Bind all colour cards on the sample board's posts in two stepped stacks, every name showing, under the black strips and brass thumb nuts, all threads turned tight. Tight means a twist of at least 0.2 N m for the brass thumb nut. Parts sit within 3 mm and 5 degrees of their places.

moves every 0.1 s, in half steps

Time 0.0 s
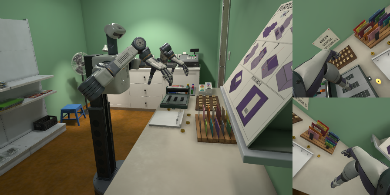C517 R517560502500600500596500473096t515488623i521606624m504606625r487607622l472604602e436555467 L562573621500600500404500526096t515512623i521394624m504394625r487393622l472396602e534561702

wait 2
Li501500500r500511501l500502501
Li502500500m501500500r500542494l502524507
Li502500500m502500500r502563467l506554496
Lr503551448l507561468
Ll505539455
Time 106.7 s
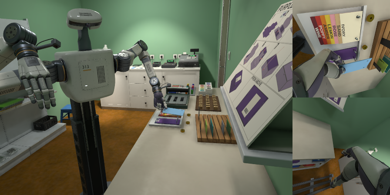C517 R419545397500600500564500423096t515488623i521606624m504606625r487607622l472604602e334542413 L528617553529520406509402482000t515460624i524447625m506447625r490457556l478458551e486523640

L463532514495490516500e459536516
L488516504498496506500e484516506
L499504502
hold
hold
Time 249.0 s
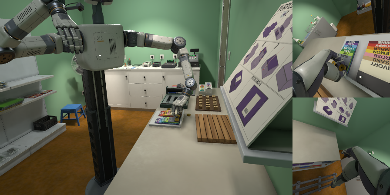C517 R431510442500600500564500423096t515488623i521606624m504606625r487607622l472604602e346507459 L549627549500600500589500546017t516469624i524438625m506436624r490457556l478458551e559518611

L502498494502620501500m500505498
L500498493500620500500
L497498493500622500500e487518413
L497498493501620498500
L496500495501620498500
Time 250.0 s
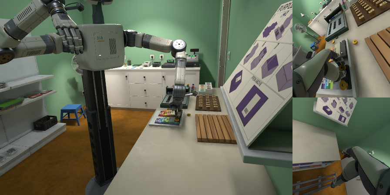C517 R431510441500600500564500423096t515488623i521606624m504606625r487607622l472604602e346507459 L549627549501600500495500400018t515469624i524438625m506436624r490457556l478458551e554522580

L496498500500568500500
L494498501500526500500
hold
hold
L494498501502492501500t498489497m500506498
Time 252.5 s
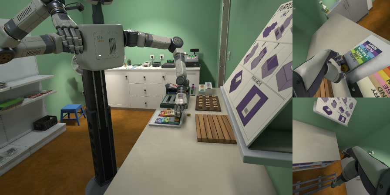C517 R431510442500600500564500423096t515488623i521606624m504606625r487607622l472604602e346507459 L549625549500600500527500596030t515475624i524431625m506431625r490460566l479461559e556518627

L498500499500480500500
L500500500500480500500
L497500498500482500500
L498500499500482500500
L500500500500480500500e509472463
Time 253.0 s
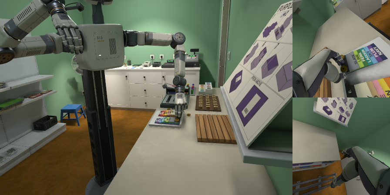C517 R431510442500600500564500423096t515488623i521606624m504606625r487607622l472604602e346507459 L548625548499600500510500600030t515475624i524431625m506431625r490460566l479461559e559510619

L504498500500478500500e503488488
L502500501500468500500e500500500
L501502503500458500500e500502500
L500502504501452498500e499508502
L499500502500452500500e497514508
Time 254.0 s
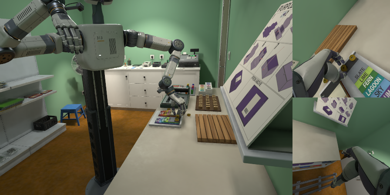C517 R431510442500600500564500423096t515488623i521606624m504606625r487607622l472604602e346507459 L549625549499600499413500550030t515475624i524431625m506431625r490460566l479461559e556522621

L501502498500380500500
L500506496501378498500e489558424
L499506497501382498500
L499506497501382498500e482548432
L501508498501380498500
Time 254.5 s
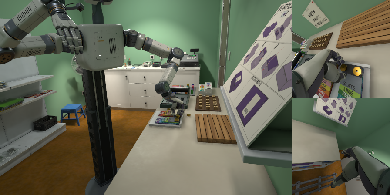C517 R431510442500600500564500423096t515488623i521606624m504606625r487607622l472604602e346507459 L548626549500600500414500449030t515475624i524431625m506431625r490460566l479461559e553536604

L500506496501392498500
L499504497500434500500
hold
hold
hold
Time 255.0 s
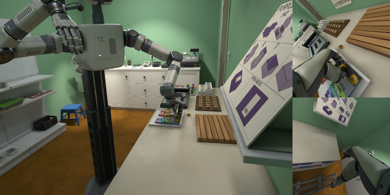C517 R431510442500600500564500423096t515488623i521606624m504606625r487607622l472604602e346507459 L548627549500600500440500420030t515475624i524431625m506431625r490460566l479461559e550542599

Lt500496500i500505500m500504500
hold
Lt500496500i500505500m500504500
Lt500497500i500504500m500504500
Lt501500500i499501500m500499500
Lt501496499i499503499m500501499r500500498l500500499
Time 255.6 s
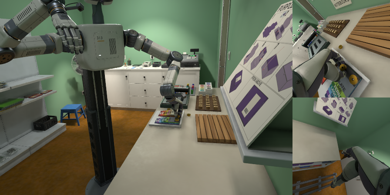C517 R431510442500600500564500423096t515488623i521606624m504606625r487607622l472604602e346507459 L548627549500600500440500420021t515471624i524436626m506436625r490460566l479461559e550542599

L501500498500514500500t501495499r500500497l500500497e506490499
L501500498500556500500t500494499i500504499m500503500
L503500499500596500500m500502500r500500497
L501500503500616500500t500494498m500503499r500500497l501499498e520458546
L501500503498618499500t500493498i499503499m500504498l501499498
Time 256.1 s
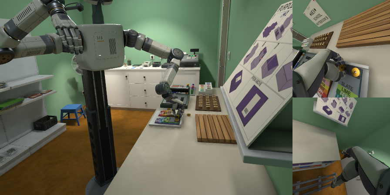C517 R431510441500600500564500423096t515488623i521606624m504606625r487607622l472604602e346507459 L549627548500600500406500465019t516470624i524438625m506436625r490460562l479460556e553536604

L501500503498618499500t499491497i499503499r500500497l501499498e517450563
L502500501500620500500t499490498i499504499m500504499l500499498
L503500502500622500500t499488497i499505499m500505499r500499497l500500498e509444572
L504500500500620500500m500505498l500500498
L503500502499620502500t499487496r500499498l500499498
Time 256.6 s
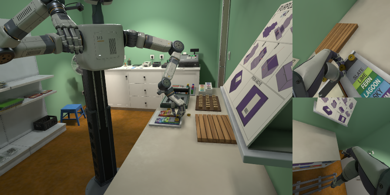C517 R431510442500600500564500423096t515488623i521606624m504606625r487607622l472604602e346507459 L548627549500600500422500563018t516470624i523438625m506437625r490459558l479459553e556523620

L504500500499620502500r500499498
L504500500497620501500t498488496
L504500498497620501500
L505500496497618501500r499499499
L504498493500620500500e514484438
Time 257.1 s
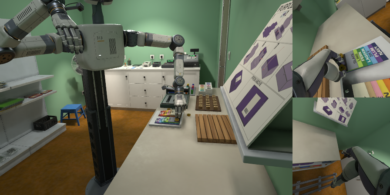C517 R431510442500600500564500423096t515488623i521606624m504606625r487607622l472604602e346507459 L548627549500600500517500599018t515470624i523438625m506436624r490458556l478458551e558514621

L504498493500620500500e505514451
L505500496503618499500e501532451
L503500495502618501500
L503500495500620500500e498530418
L502500494500620500500
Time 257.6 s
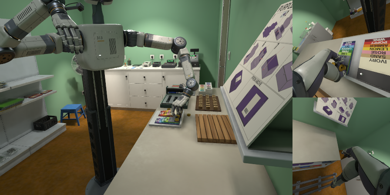C517 R431510442500600500564500423096t515488623i521606624m504606625r487607622l472604602e346507459 L549627549500600500594500534018t515470624i523438625m507437624r490457556l478458551e559519606

L500500493500620500500
L499498494502618501500
L499498494502618501500e484514421
L497500493501622498500
L496500495501620498500e485508445
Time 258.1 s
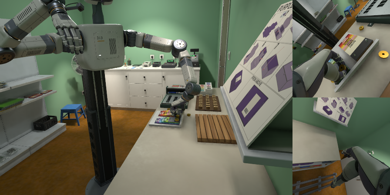C517 R432510442500600500564500423096t515488623i521606624m504606625r487607622l472604602e346507459 L549627549500600500576500436018t515470624i523439625m507436624r490457556l478458551e556522586

L496498495500620500500
L495500497500620500500e491504473
L496500500500620500500e495500485
L496500500501608498500e498504499
L494500498501564498500t498488497i500503499m499505498
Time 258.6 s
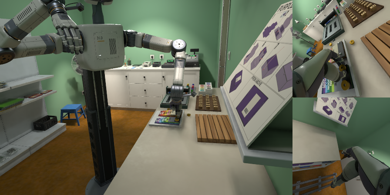C517 R431510441500600500564500423096t515488623i521606624m504606625r487607622l472604602e346507459 L549627549500600500484500401018t515470624i523438625m507436624r490457556l478458551e554522580

L496500500500524500500
hold
hold
L496496500500452500500t498489497
L496494500500404500500t499495499i500501500m500502500
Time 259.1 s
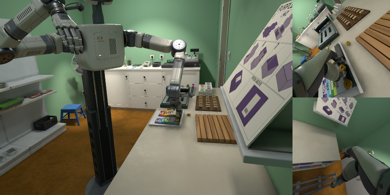C517 R431510441500600500564500423096t515488623i521606624m504606625r487607622l472604602e346507459 L549627549501600500483500401018t514470624i524438625m506436624r490457556l478458551e554523580

L496492500500378500500t501501500i500499500m500500499
L496490500500376500500t501503500i500497500m500498500
L497490498499380502500t501504500i500496500m500496500
L498494499499380502500
L501498498500382500500i500497500m500499500r500500501
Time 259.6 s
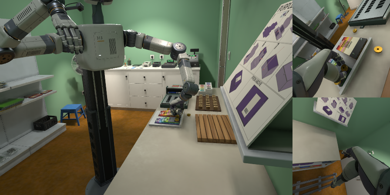C517 R431510442500600500564500423096t515488623i521606624m504606625r487607622l472604602e346507459 L548625549500600501577500437026t515474624i524434625m506432625r490457556l478458551e555527591

L503500499498380499500t500501500i500497500m500499500r500502503l500500503
L503500499498378499500t500501500r500502506l500501504e508492588
L502500501497380501500t500501500r500501504l501503504
L502500501497380501500l501502504
L501500503498380499500r500500502l500500503
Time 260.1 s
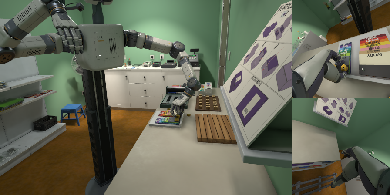C517 R431510442500600500564500423096t515488623i521606624m504606625r487607622l472604602e346507459 L549625549500600501593500535029t515475624i524431625m506431625r490459561l479461556e556526613

L500500500500378500500l500500503
L500500500498386499500r500500502
L500500500497420501500r500500502
L498498499497456501500r500500502l501500501
L499500497498476499500r500500502
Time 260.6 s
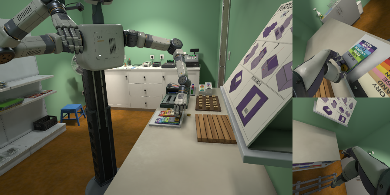C517 R431510442500600500564500423096t515488623i521606624m504606625r487607622l472604602e346507459 L549625549499600500539500592029t515475624i524431625m506431625r490459564l478461559e555521628

L499500497498480499500
L500500500500480500500
L499500502500482500500
L499500502501482498500
L500500500501480498500
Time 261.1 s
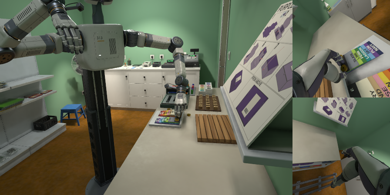C517 R431510442500600500564500423096t515488623i521606624m504606625r487607622l472604602e346507459 L549625549500600500522500598029t515475624i524431625m506431625r490459565l479461559e556517627

L496500495500480500500
L498500496499480502500
L503498499500480500500e509472463
L503500502500478500500e502494494
L502502504500468500500e500500500
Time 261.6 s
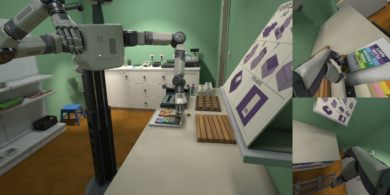C517 R431510441500600500564500423096t515488623i521606624m504606625r487607622l472604602e346507459 L549625548500600500504500600029t515475624i524431625m506431625r490459565l479461559e559509617

L500502504500460500500e500502500
L501500503501454498500e500502500
L499502502502454501500e498510506
L498500499502448501500e495524516
L498500499500424500500e489548524
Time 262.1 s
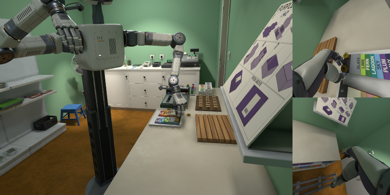C517 R431510441500600500564500423096t515488623i521606624m504606625r487607622l472604602e346507459 L549625548499600500465500594029t515475624i524431625m506431625r490459565l479461559e558511619

L500500500500400500500e483572523
L500500504500384500500
L500502504500380500500
L499502497500380500500
L500504496501380498500
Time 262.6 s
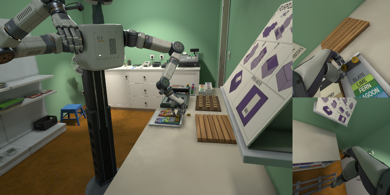C517 R431510442500600500564500423096t515488623i521606624m504606625r487607622l472604602e346507459 L549625549499600499403499524029t515475624i524431625m506431625r490459565l479461559e556528615

L500504496501380498500e486552425
L499506497501380498500
L501508498501380498500e479546439
L501508498501388498500e479540451
L499504497501428498500
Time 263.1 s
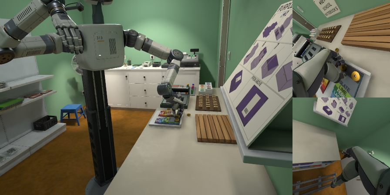C517 R431510442500600500564500423096t515488623i521606624m504606625r487607622l472604602e346507459 L549627549500600500430500428029t515475624i524431625m506431625r490459565l479461559e551540600

L499502497500470500500
hold
hold
hold
hold
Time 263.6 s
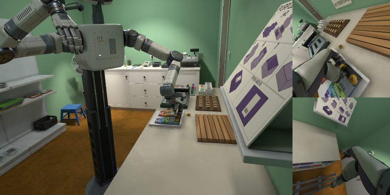C517 R431510442500600500564500423096t515488623i521606624m504606625r487607622l472604602e346507459 L548627549500600500440500420029t515475624i524431625m506431625r490459565l479461559e550541598

Lt500496500i499505500m501504500
hold
Lt500496500i500505500m500504500
Lt500497501i500503500m500504501
Lt500499500i500502500m499500500
Lt501495499i499503499m500501499r500500499l500500499
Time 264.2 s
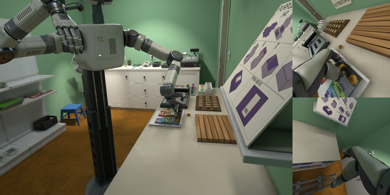C517 R431510442500600500564500423096t515488623i521606624m504606625r487607622l472604602e346507459 L549627549500600500440500420021t515472625i524436626m506436626r490459565l479461559e550541598

L500500500500508500500t501492497i499504498m500503498r500500497l500500497
L500500500500546500500t500495498i500503499m500502499l501500497
L503500499500590500500t500494498i500505499m500504499r500500497e517470530
L502500501500614500500t500492498r500500497l501499498
L501498503498620499500t500491498i499505499m500505499l500500498e521452556
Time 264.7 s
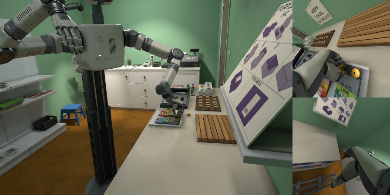C517 R431510441500600500564500423096t515488623i521606624m504606625r487607622l472604602e346507459 L549627549500600500408500460019t516471624i524438625m506437625r490459562l479460556e553537603

L501498503498620499500t500489498i499505499r500500497l500500498
L502500501500620500500t500487497l500500498e513448568
L502500501500620500500t500486496i499506498m500505498r500499497l500499498
L502500501500618500500l500499498e506446565
L502500501499620502500t499487496r500499498l500499498
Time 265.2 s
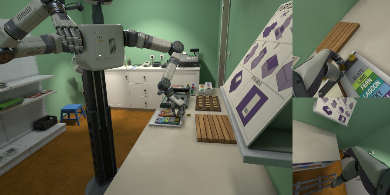C517 R431510442500600500564500423096t515488623i521606624m504606625r487607622l472604602e346507459 L548627549500600500420500560018t516470624i524438625m506437625r490459558l478459553e556524620

L503500499499618502500r500499498
L503500499499620502500
L504498498497620501500
L505498496497618501500
L503498495499618502500e514478440
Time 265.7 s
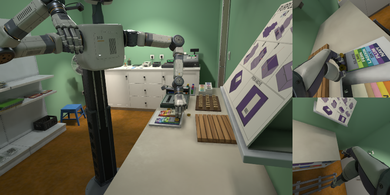C517 R431510442500600500564500423096t515488623i521606624m504606625r487607622l472604602e346507459 L548627549500600500512500599018t515470624i524438625m506437625r490458556l478459551e558514622

L503498495500620500500e509506442
L503498495502618501500e501530453
L503498495502618501500
L502498497502618501500
L502498494500620500500e495526411
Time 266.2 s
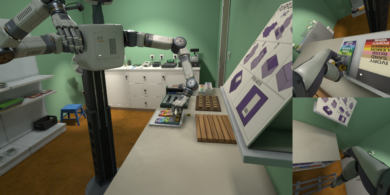C517 R431510442500600500564500423096t515488623i521606624m504606625r487607622l472604602e346507459 L549627549500600500593500538018t515470624i524438625m506437625r490458556l478459551e559518606

L500498493500618500500
L499498494500618500500
L499498494503618499500e485512417
L498498496503618499500
L496498495501620498500e485504438
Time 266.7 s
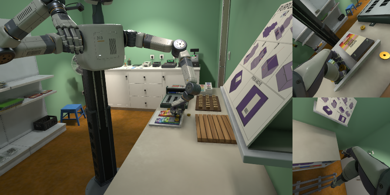C517 R431510442500600500564500423096t515488623i521606624m504606625r487607622l472604602e346507459 L549627549500600500579500438018t515470624i524438625m506437625r490458556l478459551e556522586

L496498495500618500500e487502454
L497498498500620500500e491504470
L497498498500620500500e495502482
L496498500500610500500e498506499
L496498500501572498500
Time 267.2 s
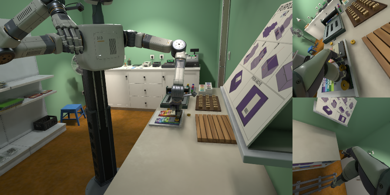C517 R431510441500600500564500423096t515488623i521606624m504606625r487607622l472604602e346507459 L549627549500600500487500401018t515470624i524439625m506437625r490458556l478459551e554523580

L496498500501528498500
hold
hold
L497496501500452500500t500493498i500502499m500503499
L496492500500406500500t501500500i500500501m500501500
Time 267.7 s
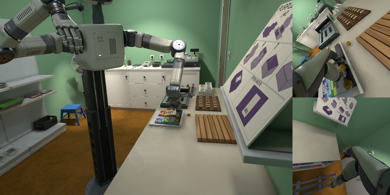C517 R431510441500600500564500423096t515488623i521606624m504606625r487607622l472604602e346507459 L549627549501600500484501401018t515470624i524438625m507437625r490458556l478459551e554524580

L497490498497380501500t500502500i500498500m500498500
L498490499497380501500t500504500i500496500m500496500
L499494497500378500500t500504500i500496499m500496500
L499496497500380500500m500497500
L501498498499382502500i500497500m500498500r500502503l500501503
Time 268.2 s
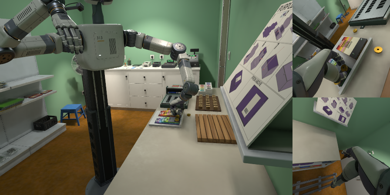C517 R431510442500600500564500423096t515488623i521606624m504606625r487607622l472604602e346507459 L548625548501600501578500438028t515475624i524433625m507432625r490458556l478459551e555528591

L502500501497382501500r500501506
L502500501498380499500i500498500r500501505l501502504e507492590
L500500500500380500500l501501505
L500500500499382502500r500500502
L500500500498380499500r500500502
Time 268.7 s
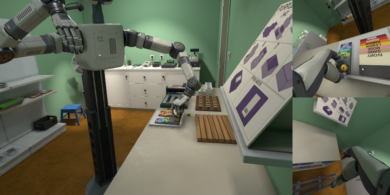C517 R431510442500600500564500423096t515488623i521606624m504606625r487607622l472604602e346507459 L549625549500600501593500537030t515476624i524431625m507431625r490460562l479461558e556526613

L500500500498380499500r500500502l500500502
L499500502498388499500r500500502
L499498502498420499500r500500502
L497498498496456500500r500500502
L498500496498476499500
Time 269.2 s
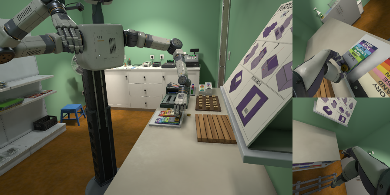C517 R431510442500600500564500423096t515488623i521606624m504606625r487607622l472604602e346507459 L549625549500600500538500592030t515476624i524431625m507431625r490460565l479461560e555521628

L498502499500480500500
L500500500500480500500e506482494
L499502502500480500500
L500500500501482498500
L500500500500482500500
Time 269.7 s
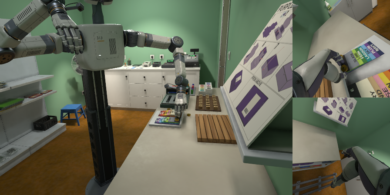C517 R431510442500600500564500423096t515488623i521606624m504606625r487607622l472604602e346507459 L549625549500600500521500598030t515476624i524431625m507431625r490460566l479461560e556516626

L495500497499480502500
L498500499500480500500
L503496499498480499500e512464455
L503500502501476498500e503488492
L501504506502466501500e498506506
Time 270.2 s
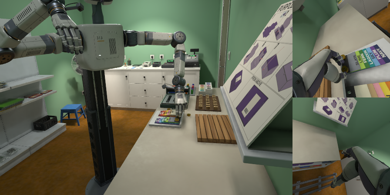C517 R431510441500600500564500423096t515488623i521606624m504606625r487607622l472604602e346507459 L549625548500600499503501600030t515476624i524431625m507431625r490460566l479461560e559509617

L500502504502458501500e500502500
L500500504500452500500e499506502
L499500502501452498500e497514508
L499500497500442500500e494530517
L499502497500416500500e489554521
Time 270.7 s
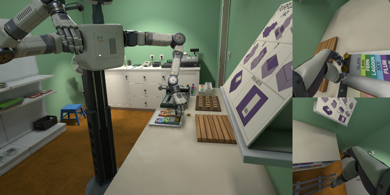C517 R431510442500600500564500423096t515488623i521606624m504606625r487607622l472604602e346507459 L549625548500600499461500592030t515476624i524431625m507431625r490460566l479461560e558512619

L499500502500394500500e483574515
L500500504502380501500
L501500503500380500500
L499502497500382500500
L499506497501382498500e488558426
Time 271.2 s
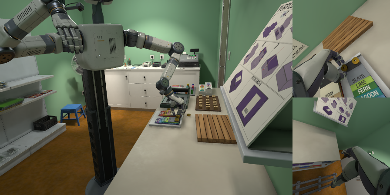C517 R431510442500600500564500423096t515488623i521606624m504606625r487607622l472604602e346507459 L549625549499600499402499518030t515476624i524431625m507431625r490460566l479461560e555529614

L500506496501378498500
L500506496501378498500e482550432
L499508497500380500500
L499506497501400498500
L501504498501440498500
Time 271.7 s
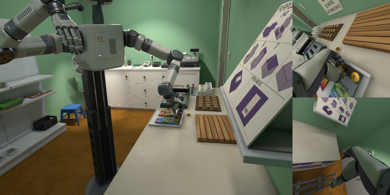C517 R431510442500600500564500423096t515488623i521606624m504606625r487607622l472604602e346507458 L548627549500600500433500426030t515476624i524431625m507431625r490460566l479461560e551541600

hold
hold
L500500500
Lt500497500i499503500m500504500
Lt500495500i499504500m500505500
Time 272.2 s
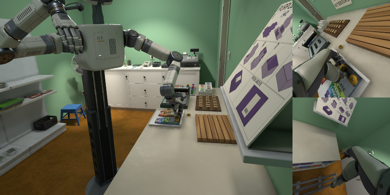C517 R431510442500600500564500423096t515488623i521606624m504606625r487607622l472604602e346507458 L548627549500600500440500420030t515476624i524431625m507431625r490460566l479461560e550542599

Lm500505500
Lt499496500i500504500m500504500
Lt499499500i500501500m500501500
Lt500496499m500503499l500500499
Lt501491498i500502499m499505498r500500497l501500497
Lt501488497i499504499m499506498
